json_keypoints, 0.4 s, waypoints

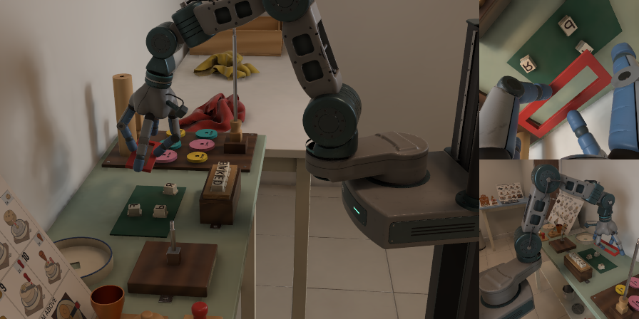R 619 -119 982, 23 -4 -97, 96 -18 23, 38, tips 0 -27 156, 101 0 155, 0 30 156, -102 0 153. Camera 588 1283 1577, -12 -90 -41, -99 14 -1
{"arm": {"points": [592.2, -113.9, 1099.1, 591.8, -114.0, 975.7, 646.9, -124.2, 989.0], "thumb": [0.0, -26.8, 155.8], "index": [100.6, 0.0, 154.9], "middle": [0.0, 29.8, 156.1], "ring": [-102.2, 0.0, 153.4]}}

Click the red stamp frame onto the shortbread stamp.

{"arm": {"points": [502.8, -76.6, 1100.6, 495.8, -74.1, 978.9, 537.4, -83.7, 983.9], "thumb": [0.0, -10.9, 148.8], "index": [100.5, 0.0, 155.0], "middle": [0.0, 3.9, 143.1], "ring": [-97.3, 0.0, 155.6]}}
